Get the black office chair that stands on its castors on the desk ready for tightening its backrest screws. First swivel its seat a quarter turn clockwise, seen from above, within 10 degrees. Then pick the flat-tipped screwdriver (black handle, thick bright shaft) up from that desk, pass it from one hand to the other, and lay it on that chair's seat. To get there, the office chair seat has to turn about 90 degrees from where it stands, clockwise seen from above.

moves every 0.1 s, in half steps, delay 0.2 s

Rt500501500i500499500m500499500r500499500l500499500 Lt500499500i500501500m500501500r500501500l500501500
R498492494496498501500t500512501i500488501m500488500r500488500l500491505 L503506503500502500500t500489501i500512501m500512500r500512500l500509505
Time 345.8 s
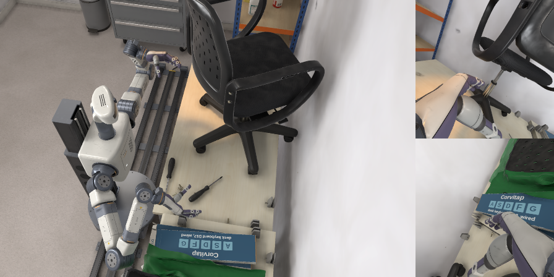C556 R494873419582525551539542418096t515488623i521606624m504606625r487607622l472604602e415908364 L458836578554535424417513446096t515512623i521394624m504394625r487393622l472396602e416899635

R494478483492496501500t500511501i500487501l500492504 L508514505499506498500i500513501l500508504
R487456464484492502500t500515501i500486501m500488500r500489500 L517528506499510496500t500485501i500514501m500512500r500512500
R480434448476488505500t500513500i500488500m500488500r500489500l501490504 L528542507500516496500t500487500i500512500m500512500r500512500l501510504
R474418435472486504500t500513500i500488500m500488500r500488500l500487502 L536550499500520494500t500487500i500512500m500512500r500512500l500513502
R471410430467484504500t500512500i500490500m500488500r500488500l500487501 L543554490500522494500t500488500i500510500m500512500r500512500l500513501
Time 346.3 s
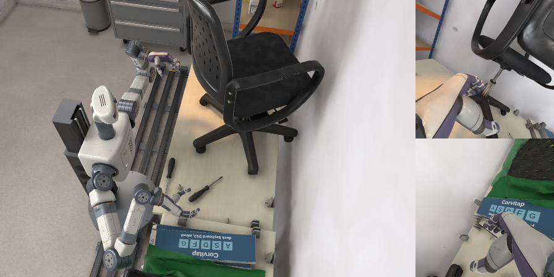C556 R492867413579531552542535416071t515504625i521589626m504592625r488592622l473593608e413903362 L461841579550534421414514451071t515496625i521411626m504409625r488408622l473407608e416907633

R473406427467482502500t500501500i500501500m500497500l500494500 L545554479499522492500t500495500i500504500m500505500r500505500l500506500
R474404424468480499500t501510499i500496499m500498499r500494500l500498499 L544550470501524491500t500497500i500504500m500505500r500505500l500502500
R474406424469480497500t500503500i500496500m500495500r500495500l500498500 L544546464501524491500t500497500m500504500r500504500
R474408424468480495500i500495500m500495500 L543542460501524491500t500496500i500504500m500502500l500502500
R476408424469480492500t499500500i500497500m500496500 L541542457501522491500t501484498i500509499m500505499
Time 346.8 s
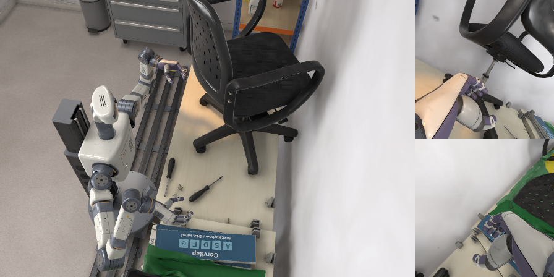C556 R485845396571546553554513417048t516517624i521579625m504581625r488579622l473580609e409891359 L471853573536532412407520469049t515486624i521422626m504421625r488420622l473419610e415923627

R477408423470478490500t500511499i500495500 L539540455501524491500t500495500i500503500m500502500
R480410424471478485500t501523495i500489498m500496499 L539536455503524490500t500502500i500498500m500501500
R480410424472478483500t500505500i500497500m500498500 L541534455503524490500
R482410423473480480500t500491501i500504500m500500501 L540534453503522490500m500499500e504508494
R485412425474480478500i500507501m500501501 L539534451503522490500
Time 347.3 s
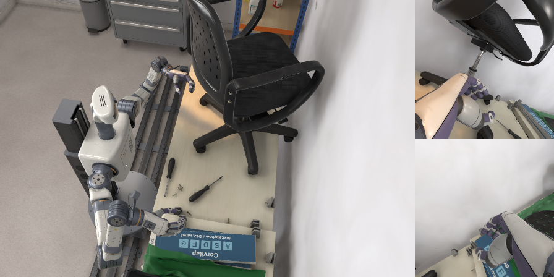C556 R479824378565553554568489428025t516532622i521569624m504575625r488577622l473579609e411882359 L480862562520531407405528488042t515481624i521424625m504424625r488422622l473420609e416930623

R489416425475480473500 L539534449505522490500
R492420426476482471500 L538532447507520489500t500501500
R495426429477484468500t500499500 L537532445507518491500
R498428432477486468500 L539530445509518490500
R503432435479486467500 L539530445510516492500
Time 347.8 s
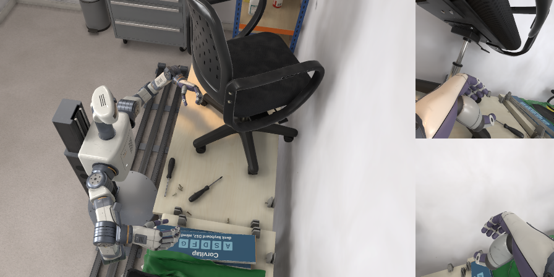C556 R476804361568550554573461445044t515517624i521576625m504576626r488577622l473579609e415871362 L489870550506534406407535506045t515483624i521423625m504423625r488422622l473420609e420930623

R511438438480488465500 L538528443512512491500
R518444440482490464500 L536528442515508494500
R525452441481492462500 L535528440519504495500
R534460449484494463500 L534526442520500497500
R541472455484494463500 L533526445520498497500
